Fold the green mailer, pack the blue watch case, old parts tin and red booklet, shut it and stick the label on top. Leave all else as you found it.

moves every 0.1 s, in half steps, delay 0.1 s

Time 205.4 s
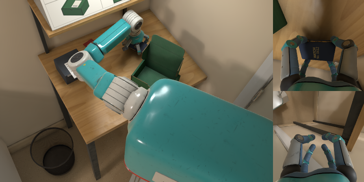C560 R604815386455567559528448581028t500479623i521500623m500521623r479500623e657772289 L513782474515597519405519476079t500549623i546500623m500456623r458500623e456740410

L453476418489500498500
L458474415485500499500e446488453
L459474417485502499500
L459476417485502499500
L458476415485500499500m501521496
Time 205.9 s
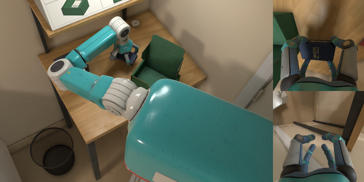C560 R604815386455567559528448581028t500479623i521500623m500521623r479500623e657772289 L501776452516598508405517475079t500549623i546500623m500456623r458500623e441736397

L460474415485500499500i478499496m501521496
L468474415485502499500i478499496m501521496
L500478420484502502500i478499496m502521496
L537480428482502502500i478499496m502521496r518499497
L567484442482502502500i478499496m502521496r518499497e520496543
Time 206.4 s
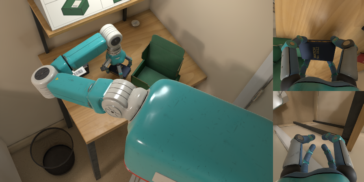C560 R604815386455567559528448580028t500479623i521500623m500521623r479500623e657772289 L498771430515599494404513474079t500549623i546500623m500456623r458500623e433731389

L582486453482504502500i478499496m502521496r519499497e535498564
L587488460482504502500i478499496m502521496r519499497e546498574
L589488465486502501500i478499496m502521496r519499497e554498576
L590492480i478499496m502521496r518499496e563506572
L590498500502498500500i478499496m502521496r518499496e574522563
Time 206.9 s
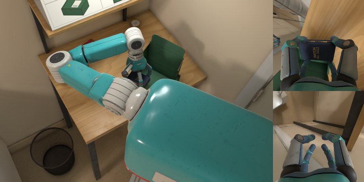C560 R604815386455567559528448581028t500479623i521500623m500521623r479500623e657772289 L521769419512597481403508475079t500549623i546500623m500456623r458500623e446731408

L584504528512498499500i478499496m502521496r518499496
L574508545520496498500i478499496m502521496r518499496
L542506533516498498500i478499496m502521496r518499496
Li478499496m502521496r518499496
Li478499496m502521496r518499496
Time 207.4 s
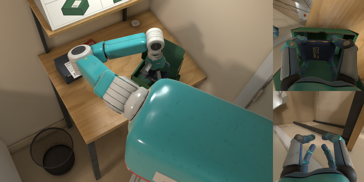C560 R604815386455567559528448581028t500479623i521500623m500521623r479500623e657772289 L536770426513599492404510474079t500549623i546500623m500456623r458500623e460736417

Li478499496m503521496r518499496
L500500500i478499496m503521496r518499496
L504518507i478499496m503521496r518499497
L505536513502502502500i478499496m503521496r518499497
L507544515503504503500i478499496m503521496r518499496
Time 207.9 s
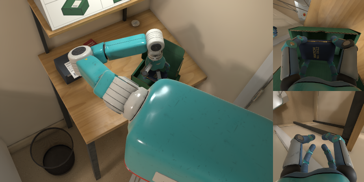C560 R604815386455567559528448581028t500479623i521500623m500521623r479500623e657772289 L537775428513599493404510475079t500549623i546500623m500456623r458500623e460737416

L507544515501504504500i478499496m503521496r518499496
L504534509i478499496m503521496r518499496
L501526504i478499496m503521496r518499497
L500524500502500500500i478499496m503521496r518499497
L500524500i478499496m503521496r518499496
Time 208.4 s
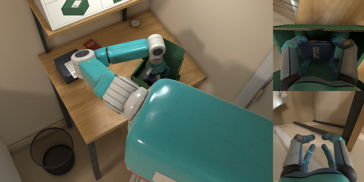C560 R604815386455567559528448581028t500479623i521500623m500521623r479500623e657772289 L538785430511599493403509477079t500549623i546500623m500456623r458500623e462741415

L500524500i478499496m503521496r518499496
L500522500i478499496m503521496r518499496
L500512498i478499496m503521496r518499497
Li478499496m503521496r518499497
Li478499496m504521496r518499497
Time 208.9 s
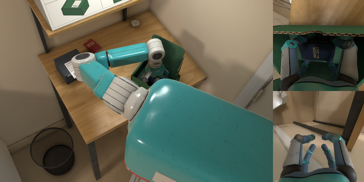C560 R604815386455567559528448581028t500479623i521500623m500521623r479500623e657772289 L538790431511599494403509477079t500549623i546500623m500456623r458500623e462743413

L500496500i478499496m504521496r518499497
Li478499496m504521496r518499497
Li478499496m504521496r518499497
Li478499496m504521496r518499497
L502496500i478499496m504521496r518499497
Li478499496m504521496r518499497
L500496500i478499496m504521496r518499497
Li478499496m504521496r518499497
Li478499496m504521496r518499497
Lt500495500i488499499m502511499r509499499
Lt500499500i500500501m500501500r501500500
Lt500502500i501500500m500499500r499500500
Lt500503500i502500500m500498500r498500500
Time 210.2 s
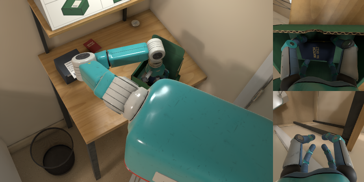C560 R604815386455567559528448581028t500479623i521500623m500521623r479500623e657772289 L538789431511599494403509477082t500550623i548500624m500454623r456500623e462743413

Lt500504500i503500500m500497500r497500500
Lt500505500i505500500m500492500r490500500
Li505500500m500492500
Lt500501500i503500500m500495500r494500500
Lt500498500
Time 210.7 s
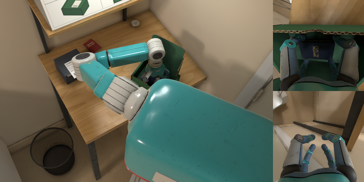C560 R604815386455567559528448581028t500479623i521500623m500521623r479500623e657772289 L538789431511599494403509477093t500553623i553500624m500446623r447500623e462743413

Lt500498500
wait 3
L499468496500498502500t500492500i493500500m500508500r508500500
L496438493500496500500t500488500i489500500m500511500r511500500
L491422486497498497500i489500500m500511500r511500500
L482422475495498497500t500494500i491500500m500505500r505500500
L462436461487500499500t500497500i495500500m500505500r505500500
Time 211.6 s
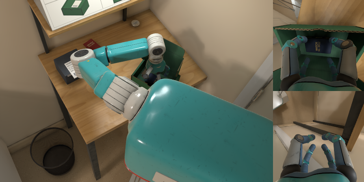C560 R604815386455567559528448581028t500479623i521500623m500521623r479500623e657772289 L537777428512599493404510475072t500542623i544500624m500456623r457500623e460737416

L442456454482504500500i496500499m500504499r504500499e445460482
L425478466484504500500t500493499i490500498m500512498r512500498e423442468
L412490485t500498499i496500499m500503499r503500499
L409498513502500498500t500501500i502500500m500499500r499500500
L411504535509498496500t500502501m500496501e430450438
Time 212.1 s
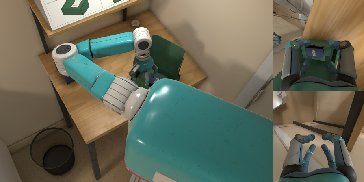C560 R604815386455567559528448581028t500479623i521500623m500521623r479500623e657772289 L518769421513598482403508475060t500537623i535500622m500464622r465500622e440722406

L412506547515498494500r497500501e440456436
L415506550517498494500e449456438
L429508559521496493500
L449512571525496494500
L485514579527496494500
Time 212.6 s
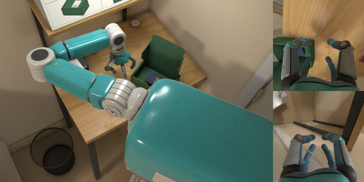C560 R604815386455567559528448580028t500479623i521500623m500521623r479500623e657772289 L497772436519598499405518474065t500539624i539500623m500461623r461500623e429713392

L519514584529496493500
L536516586529496493500
L542516585529498493500
L544516584529498493500
L542516585529496493500
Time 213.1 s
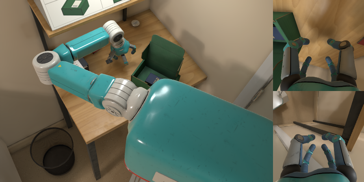C560 R604815386455567559528448581028t500479623i521500623m500521623r479500623e657772289 L504776460525594524407531478065t500539624i540500623m500461623r461500623e437726399

L538514584527494494500
L534512585524492497500
L528506586520488498500
L521504585516486496500
L518502586512486497500
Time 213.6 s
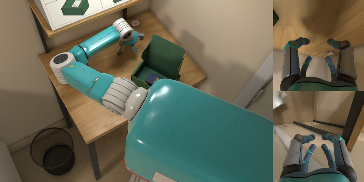C560 R604815386455567559528448581028t500479623i521500623m500521623r479500623e657772289 L513779484526585546410539479065t500539624i540500623m500461623r461500623e449736408

L518502586512486497500
L518500586512484497500
L517502584512484497500
L515500585512484497500
L514500579510486498500
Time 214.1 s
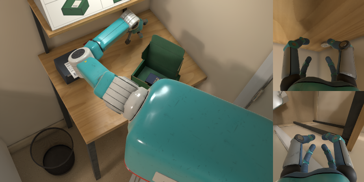C560 R604815386455567559528448580028t500479623i521500623m500521623r479500623e657772289 L519780510521579558415544470065t500539624i540500623m500461623r461500623e466739418

L509498549506492501500
L504498516504496501500
hold
hold
hold
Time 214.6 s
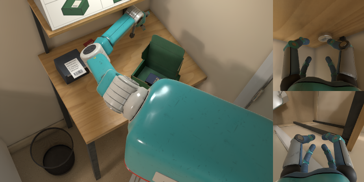C560 R604815386455567559528448580028t500479623i521500623m500521623r479500623e657772289 L520780516518577562417545468064t500539624i540500623m500461623r461500623e471739421

hold
L505502513
L512508524
L516512527
L514514524
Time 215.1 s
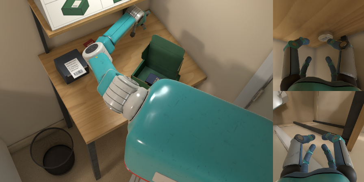C560 R604815386455567559528448581028t500479623i521500623m500521623r479500623e657772289 L522782520518577562417545468064t500539624i540500623m500461623r461500623e477738424

L507512515
L503510503
hold
L498502498
Lt500501499
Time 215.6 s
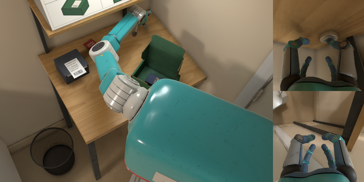C560 R604815386455567559528448580028t500479623i521500623m500521623r479500623e657772289 L523785523518576562417545468064t500538623i540500623m500461623r461500623e480738425

hold
L501500496498500498500t500503500
L506500480494500499500
L508500465490500502500
L508500455489500505500t500504501
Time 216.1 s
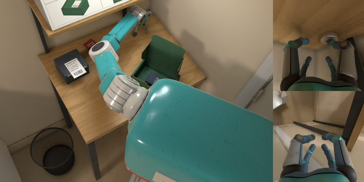C560 R604815386455567559528448581028t500479623i521500623m500521623r479500623e657772289 L524785520518578560417544467063t500538623i540500623m500461623r461500623e478739424

L508500455486500503500
L510500455486500503500
L511498457488500503500t500501500
L511494457488500503500t500499500
L510498455486500503500t500498500
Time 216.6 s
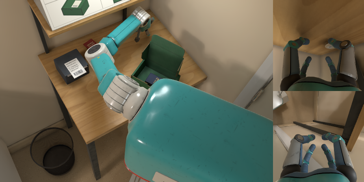C560 R604815386455567559528448581028t500479623i521500623m500521623r479500623e657772289 L526786508515585550415537462067t500541623i540500623m500461623r461500623e475740422

L510502455487500505500
L509502459489500505500
L504498474492500502500
hold
hold
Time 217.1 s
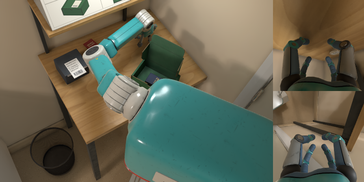C560 R604815386455567559528448581028t500479623i521500623m500521623r479500623e657772289 L528786498512590542414531459065t500540623i540500623m500461623r461500623e473741421

hold
L489496513504498499500t500508500i508500500m500491500r492500500
L476494528510494498500
L469494534510494498500m500493500r493500500
L470494531510494498500
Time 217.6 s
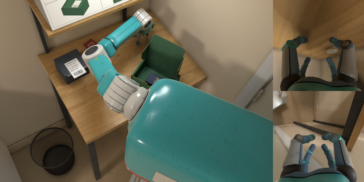C560 R604815386455567559528448581028t500479623i521500623m500521623r479500623e657772289 L524786503512588546416534458080t500547624i546500623m500453623r454500623e473740421

L470492531510494498500r498500500
L471492533510494498500
L473494535510496498500
L479498534510496498500
L488502529
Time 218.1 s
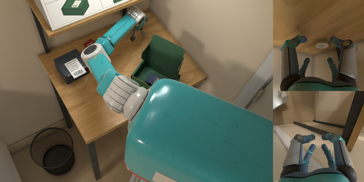C560 R604815386455567559528448581028t500479623i521500623m500521623r479500623e657772289 L517785513512583554419539457081t500547623i547500623m500453623r452500623e472739421

L498504525504498499500
L503506522
L502508520502500500500
L503504514
hold
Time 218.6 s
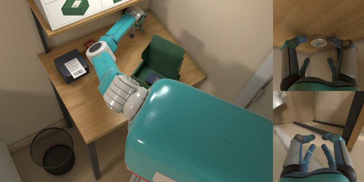C560 R604815386455567559528448581028t500479623i521500623m500521623r479500623e657772289 L518787519512582556419541457081t500547623i547500623m500453623r452500623e478738424

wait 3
L498498498
Lt500501500
L498500498t500501499
Lt500502499
hold
hold
L500496502i501500501
L500496508t500501501
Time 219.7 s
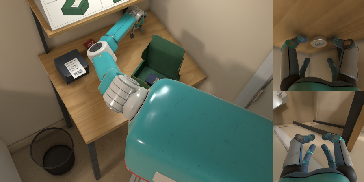C560 R604815386455567559528448581028t500479623i521500623m500521623r479500623e657772289 L517787519512582556419541457082t500548622i547500623m500453623r452500623e478738424

L503498512
L502500510t500499500i501500500
Lt500499500
L500502502
hold
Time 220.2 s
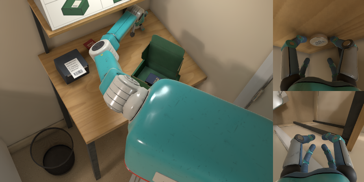C560 R604815386455567559528448580028t500479623i521500623m500521623r479500623e657772289 L518787521512582556419541457081t500548623i548500623m500453623r452500623e480737425

hold
Lt500491500i492500500m500508500r508500500
Lt500488500i488500500m500512500r512500500
Lt500492500i492500500m500508500r508500500
L500498500t500496499i493500499m500507499r507500499
Lt500493499i489500498m500510498r510500498
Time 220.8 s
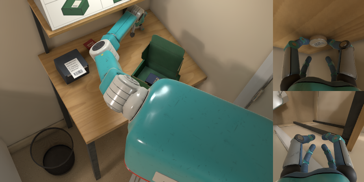C560 R604815386455567559528448581028t500479623i521500623m500521623r479500623e657772289 L518788521512582556419541457063t500538623i539500623m500462623r462500623e480738425

Lt500491498i486500497m500513497r513500497
hold
L500498500t500488498i485500497m500509498r509500498
Lt500490499i488500498m500504500r504500500
L500498498t500493499i491500499m500499501r499500501
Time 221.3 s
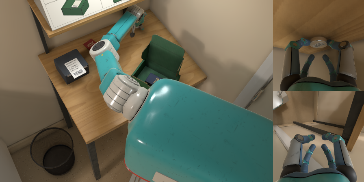C560 R604815386455567559528448581028t500479623i521500623m500521623r479500623e657772289 L518788521512582556419541457045t500535623i536500623m500476620r476500620e480738425

L500498498t500495499i492500499m500495502r495500502
Lt500496499i493500499m500494502r493500502
Lt500497499i494500499m500494501r494500501
Lt500497499i495500499m500495500r495500500
Lt500498499i496500499m500496500r496500500
